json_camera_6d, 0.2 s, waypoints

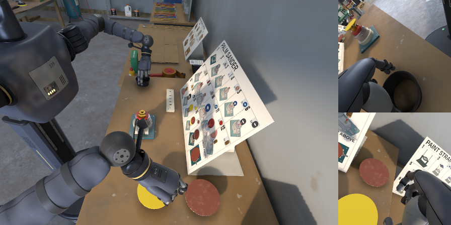R -14 223 490, -6 71 70, 98 19 -10, 38, tips 15 11 114, 15 84 115, 6 43 74, -10 40 66, -21 39 59. L -169 -221 1081, -6 71 70, 12 -69 71, 96, tips 15 12 123, 24 -105 124, 6 -106 126, -10 -40 66, -22 -39 59. Base. Camera 656, 6 -71 -70
{"right": {"position": [-0.014, 0.223, 0.490], "rotation": [0.204, -0.681, 0.704, 0.977, 0.187, -0.102], "gripper": 0.038, "thumb": [0.015, 0.011, 0.114], "index": [0.015, 0.084, 0.115], "middle": [0.006, 0.043, 0.074], "ring": [-0.010, 0.040, 0.066], "little": [-0.021, 0.039, 0.059]}, "left": {"position": [-0.169, -0.221, 1.081], "rotation": [-0.991, -0.126, 0.043, 0.118, -0.692, 0.712], "gripper": 0.096, "thumb": [0.015, 0.012, 0.123], "index": [0.024, -0.105, 0.124], "middle": [0.006, -0.106, 0.126], "ring": [-0.010, -0.040, 0.066], "little": [-0.022, -0.039, 0.059]}, "base": [0.000, 0.000, 0.000]}

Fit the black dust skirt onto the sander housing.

{"right": {"position": [-0.014, 0.223, 0.490], "rotation": [0.204, -0.681, 0.703, 0.977, 0.188, -0.101], "gripper": 0.038, "thumb": [0.015, 0.011, 0.114], "index": [0.015, 0.083, 0.115], "middle": [0.006, 0.044, 0.073], "ring": [-0.010, 0.040, 0.066], "little": [-0.021, 0.039, 0.059]}, "left": {"position": [-0.170, -0.214, 1.088], "rotation": [-0.991, -0.124, 0.044, 0.118, -0.693, 0.712], "gripper": 0.096, "thumb": [0.015, 0.012, 0.123], "index": [0.024, -0.105, 0.124], "middle": [0.007, -0.106, 0.125], "ring": [-0.010, -0.040, 0.065], "little": [-0.022, -0.039, 0.059]}, "base": [0.000, 0.000, 0.000]}
